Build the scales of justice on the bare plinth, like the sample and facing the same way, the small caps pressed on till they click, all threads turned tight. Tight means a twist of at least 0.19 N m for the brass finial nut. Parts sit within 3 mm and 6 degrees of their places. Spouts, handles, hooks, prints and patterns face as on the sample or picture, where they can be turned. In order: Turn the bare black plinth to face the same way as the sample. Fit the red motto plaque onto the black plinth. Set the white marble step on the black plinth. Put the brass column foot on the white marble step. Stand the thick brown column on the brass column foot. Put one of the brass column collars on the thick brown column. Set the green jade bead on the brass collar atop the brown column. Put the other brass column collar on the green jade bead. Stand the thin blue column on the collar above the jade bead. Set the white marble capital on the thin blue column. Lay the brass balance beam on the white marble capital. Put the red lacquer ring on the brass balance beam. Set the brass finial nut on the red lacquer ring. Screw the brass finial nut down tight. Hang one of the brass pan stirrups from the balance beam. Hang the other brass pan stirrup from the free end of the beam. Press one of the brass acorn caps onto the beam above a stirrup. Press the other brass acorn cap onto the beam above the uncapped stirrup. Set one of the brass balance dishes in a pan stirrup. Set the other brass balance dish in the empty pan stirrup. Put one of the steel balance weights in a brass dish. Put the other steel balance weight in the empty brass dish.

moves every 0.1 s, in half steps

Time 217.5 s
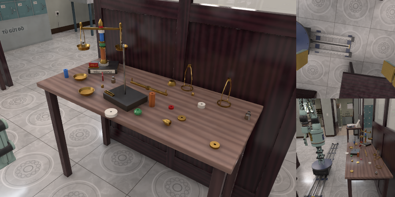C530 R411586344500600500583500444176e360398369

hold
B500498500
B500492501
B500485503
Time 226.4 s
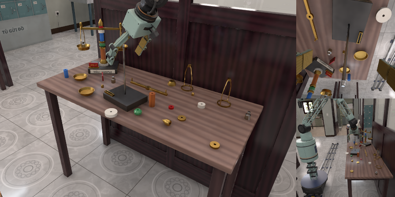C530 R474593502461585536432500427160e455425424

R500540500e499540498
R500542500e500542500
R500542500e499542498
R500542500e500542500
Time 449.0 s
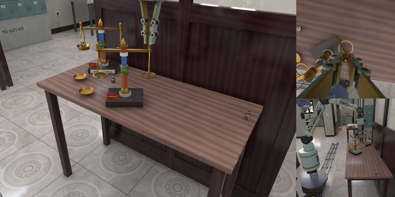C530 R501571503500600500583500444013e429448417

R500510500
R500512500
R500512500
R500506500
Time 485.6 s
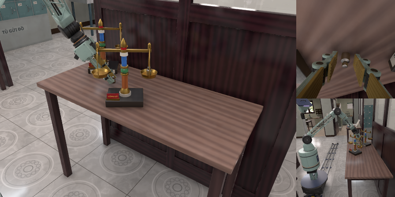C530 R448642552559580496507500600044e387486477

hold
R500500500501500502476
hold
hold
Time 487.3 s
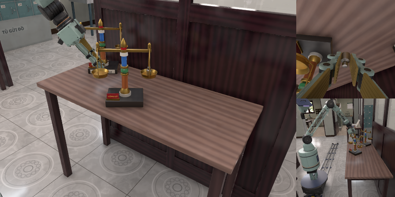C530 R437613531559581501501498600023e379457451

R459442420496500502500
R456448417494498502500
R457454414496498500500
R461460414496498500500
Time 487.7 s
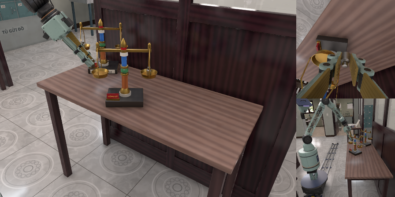C530 R428602514559581503498498600023e373444435

R485476424
R513494438494500502500
R530510463
R530510485
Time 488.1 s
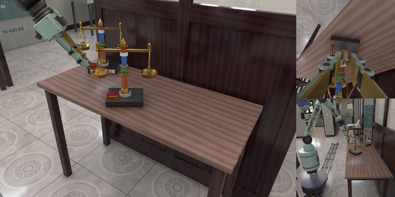C530 R428599501558581503496499600023e373438425

R519508498
hold
hold
hold
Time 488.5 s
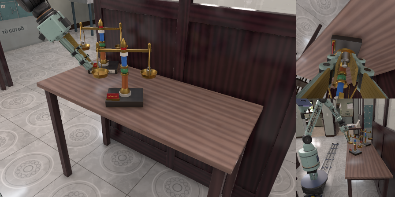C530 R430600501558581502497500600023e375439426

hold
R517502499
R535506500
R548514501
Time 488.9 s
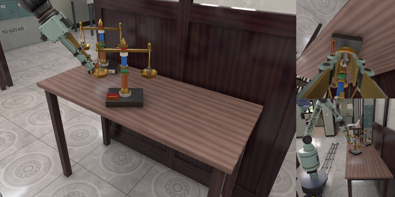C530 R434601501558581501497501600023e377440427

R546518502
R531520502
R513520501
hold
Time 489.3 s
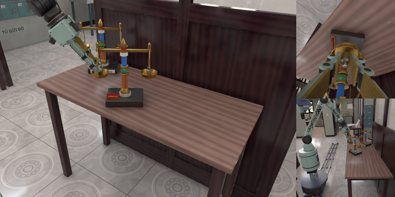C530 R441605501558581501497500600023e381442430

R500504500502500499500
hold
hold
R500500500500500500510
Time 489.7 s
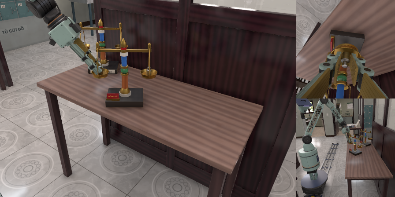C530 R441606501558581502497500600023e381442430

hold
hold
hold
hold
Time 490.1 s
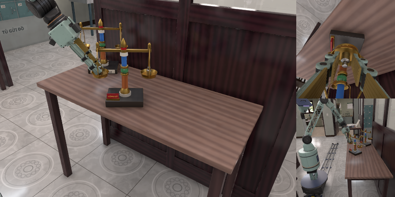C530 R441606501558581502497500600033e381442430

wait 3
R491488499
R480474500
R467454499
R458442498
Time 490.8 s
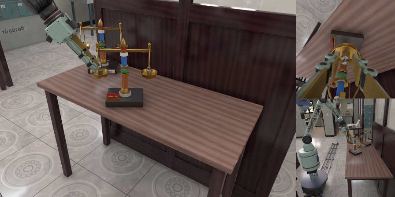C530 R437601501559581502497499600033e378439426

R446430497
R441426499498500501500
R441434499
R447446499
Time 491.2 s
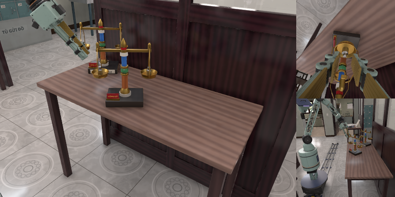C530 R425586501558581503496499600033e371433416

R458464498
R471476499
R487490501
R496498502
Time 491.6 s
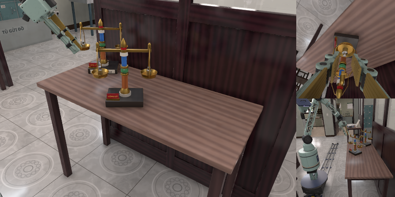C530 R419580501559581502497500600033e368432412

hold
hold
R502500499500500500537
hold
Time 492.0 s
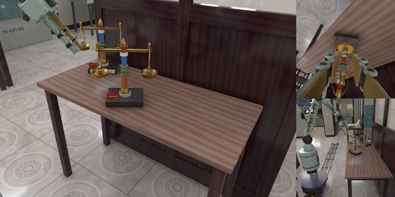C530 R419580501558581502497500600033e368432412

hold
hold
hold
hold
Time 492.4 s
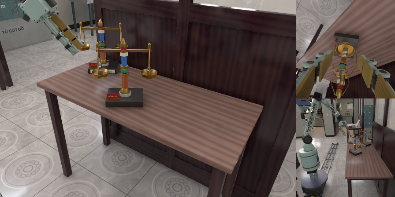C530 R419580501558581502497500600070e368432412

hold
hold
hold
hold
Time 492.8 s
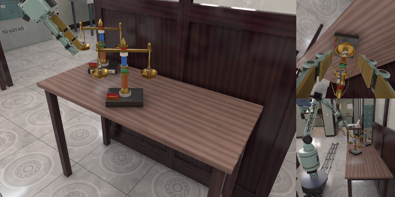C530 R419580501558581502497500600070e368432412

hold
hold
hold
hold
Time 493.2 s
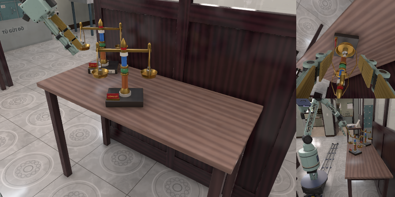C530 R419580501558581502497500600070e368432412

done
